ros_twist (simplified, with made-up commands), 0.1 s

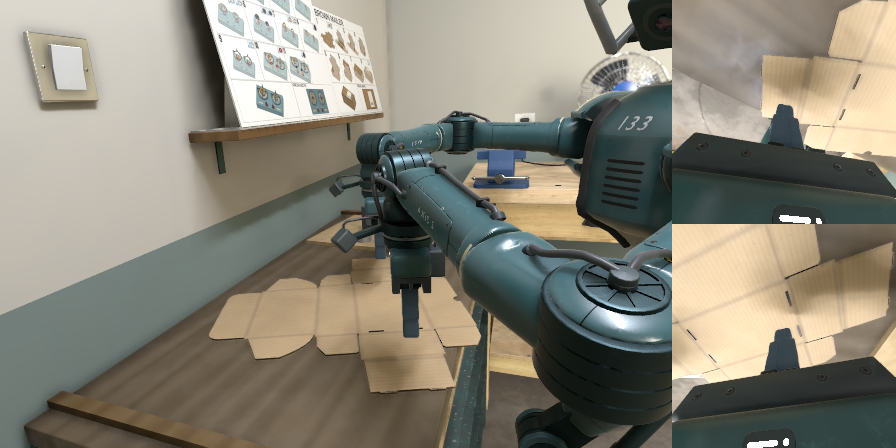R 495 -98 877, 0 0 -100, 12 -99 0, 0. L 415 193 872, 0 1 -100, 12 -99 -1, 0. Base. Camera 374 729 1165, 24 -94 -26, -97 -23 -7

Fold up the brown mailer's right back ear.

right_twist: {linear: {x: 0.069, y: -0.101, z: -0.080}, angular: {x: -0.06, y: -0.05, z: 0.13}}
right_gripper: {position: 0.001}
left_twist: {linear: {x: 0.124, y: -0.195, z: -0.061}, angular: {x: 0.02, y: -0.01, z: 0.11}}
left_gripper: {position: 0.000}
cmd_vel: {linear: {x: 0.000, y: 0.000}, angular: {z: 0.00}}
